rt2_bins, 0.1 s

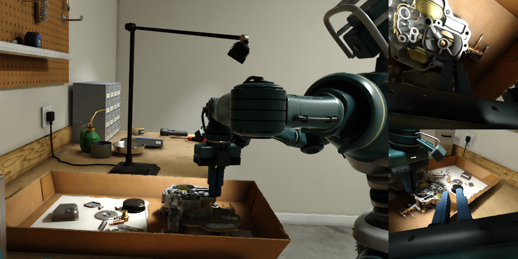R 409 223 176, 6 98 -21, 91 3 42, 12. L 291 346 79, 0 0 -100, -50 -87 0, 6. Camera -231 1007 368, 67 -73 -16, -73 -68 6

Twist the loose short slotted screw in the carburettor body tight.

0 128 128 128 128 128 128 226 128 128 128 128 128 168 206
